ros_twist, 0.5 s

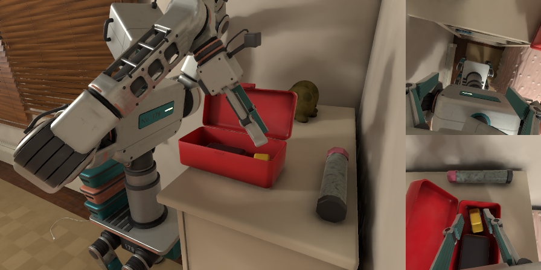R 635 -223 436, 51 13 -85, 25 -97 0, 48. L 336 71 572, 0 0 -100, 0 -100 0, 144. Camera 776 -701 635, -47 80 -38, 87 49 -5

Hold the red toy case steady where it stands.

right_twist: {linear: {x: -0.209, y: -0.007, z: -0.007}, angular: {x: 0.02, y: -0.07, z: -0.28}}
right_gripper: {position: 0.048}
left_twist: {linear: {x: 0.000, y: 0.000, z: 0.000}, angular: {x: 0.00, y: 0.00, z: 0.00}}
left_gripper: {position: 0.144}
